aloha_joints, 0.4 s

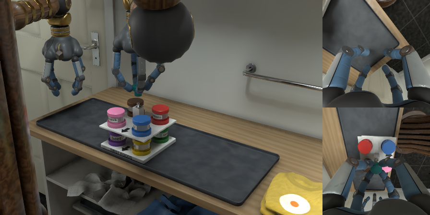R joints 11 10 -50 95 8 -101 -92, 512 33 199, 0 0 -100, -67 74 0, 28, tips 0 -24 178, 24 0 177, 0 24 178, -24 0 178. L joints 5 2 8 90 0 -92 -18, 540 347 123, 0 0 -100, -100 9 0, 62, tips 0 41 179, 41 0 178, 0 -40 179, -40 0 178. Torso joints 763. Base. Camera -342 -539 571, 80 46 -39, 50 -86 1
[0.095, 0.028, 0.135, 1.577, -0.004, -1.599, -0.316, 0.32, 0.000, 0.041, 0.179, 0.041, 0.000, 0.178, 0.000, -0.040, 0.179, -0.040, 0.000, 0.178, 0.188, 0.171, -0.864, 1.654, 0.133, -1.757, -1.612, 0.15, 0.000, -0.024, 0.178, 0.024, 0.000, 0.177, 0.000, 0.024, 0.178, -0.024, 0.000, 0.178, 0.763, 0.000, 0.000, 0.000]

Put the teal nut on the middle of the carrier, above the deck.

[0.095, 0.026, 0.135, 1.579, -0.004, -1.600, -0.316, 0.32, 0.000, 0.041, 0.179, 0.040, 0.000, 0.178, 0.000, -0.041, 0.179, -0.040, 0.000, 0.178, 0.202, 0.122, -0.877, 1.673, 0.055, -1.702, -1.623, 0.07, 0.000, -0.006, 0.168, 0.000, 0.001, 0.163, -0.002, -0.003, 0.163, 0.002, -0.001, 0.163, 0.763, 0.000, 0.000, 0.000]
